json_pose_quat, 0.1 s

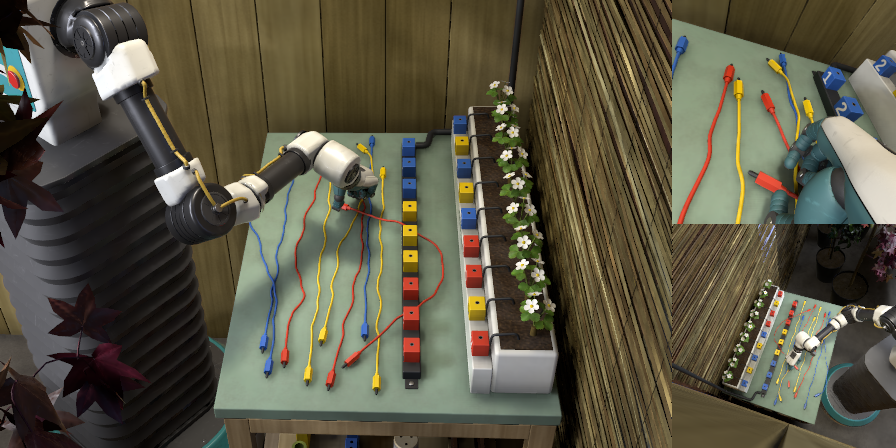R 388 -357 24, -3 19 -98, 98 18 0, 12, tips 17 28 107, 18 67 108, 7 43 74, -10 40 66, -22 39 60. Base. Camera -715 -1370 1242, 55 52 -65, 66 -75 -4
{"arm": {"position": [0.388, -0.357, 0.024], "rotation": [0.073, -0.639, -0.763, -0.063], "gripper": 0.012, "thumb": [0.017, 0.028, 0.107], "index": [0.018, 0.067, 0.108], "middle": [0.007, 0.043, 0.074], "ring": [-0.010, 0.040, 0.066], "little": [-0.022, 0.039, 0.060]}, "base": [0.000, 0.000, 0.000]}

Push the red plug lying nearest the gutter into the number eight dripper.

{"arm": {"position": [0.388, -0.353, 0.005], "rotation": [0.072, -0.639, -0.764, -0.060], "thumb": [0.017, 0.028, 0.106], "middle": [0.006, 0.043, 0.074], "little": [-0.021, 0.039, 0.060]}}
